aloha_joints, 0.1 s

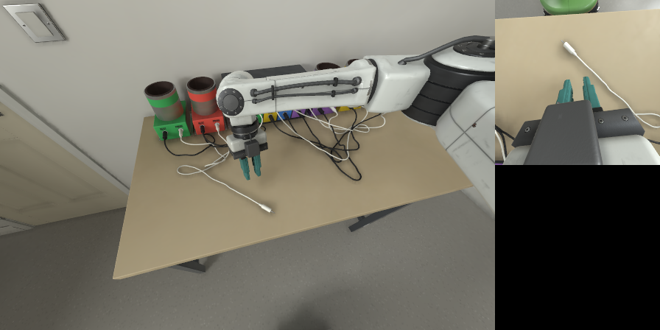R joints 33 88 -99 105 106 -91 -116, 765 98 88, -38 -5 -92, -14 99 0, 23. Torso joints 434. Base. Head -14 54. Camera 513 177 495, 56 -15 -81, -25 -97 0
[0.572, 1.541, -1.731, 1.839, 1.852, -1.594, -2.025, 0.25, 0.434, 0.000, 0.000, 0.000, -0.252, 0.949]

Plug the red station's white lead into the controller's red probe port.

[0.562, 1.562, -1.753, 1.949, 1.817, -1.646, -2.204, 0.25, 0.430, 0.000, 0.000, 0.000, -0.254, 0.950]
